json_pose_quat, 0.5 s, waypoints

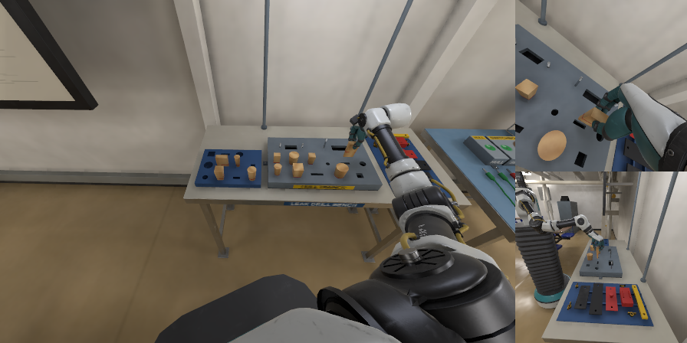R 480 -644 136, -1 2 -100, 91 -41 -2, 13, tips 15 31 124, 23 60 125, 7 60 125, -10 43 56, -22 41 51. Base. Head -23 49. Camera 63 -37 672, 61 -25 -75, -39 -92 0
{"arm": {"position": [0.480, -0.644, 0.136], "rotation": [0.010, -0.838, -0.545, 0.001], "gripper": 0.013, "thumb": [0.015, 0.031, 0.124], "index": [0.023, 0.060, 0.125], "middle": [0.007, 0.060, 0.125], "ring": [-0.010, 0.043, 0.056], "little": [-0.022, 0.041, 0.051]}, "base": [0.000, 0.000, 0.000], "head": [-0.398, 0.850]}

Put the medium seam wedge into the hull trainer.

{"arm": {"position": [0.480, -0.647, 0.104], "rotation": [0.018, -0.838, -0.545, 0.004], "gripper": 0.000, "thumb": [0.017, 0.047, 0.119], "index": [0.022, 0.051, 0.122], "middle": [0.005, 0.052, 0.122], "ring": [-0.010, 0.042, 0.056], "little": [-0.021, 0.041, 0.051]}, "head": [-0.395, 0.851]}
